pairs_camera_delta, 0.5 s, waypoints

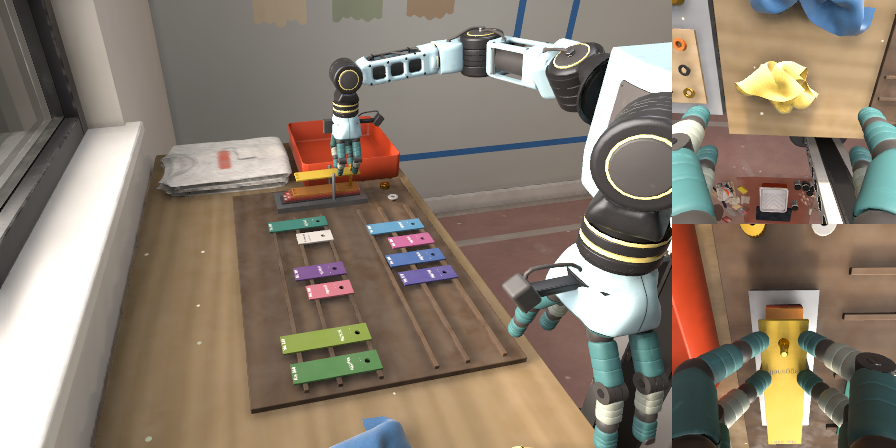R 24 -142 1216, 1 84 54, 21 52 -83, 22, tips 19 -19 130, 19 19 130, -19 19 130, -19 -19 130. L 220 136 457, 1 84 54, -25 -52 82, 112, tips 19 66 131, 19 -66 131, -19 -66 131, -19 66 131. Base. Camera 1434, -1 -84 -54

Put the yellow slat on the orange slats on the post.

R: position x=+0 y=+13 z=+8 grip=-15 thumb thumb_x=+0 thumb_y=+6 thumb_z=-2 index index_x=+0 index_y=-10 index_z=-3 middle middle_x=+0 middle_y=-11 middle_z=-4 ring ring_x=+0 ring_y=+10 ring_z=-3 | L: position x=+0 y=+0 z=+0 rotation rx=+0.1 ry=+0.0 rz=+0.1 | base forward=+0 left=+0 turn_left=+0.0
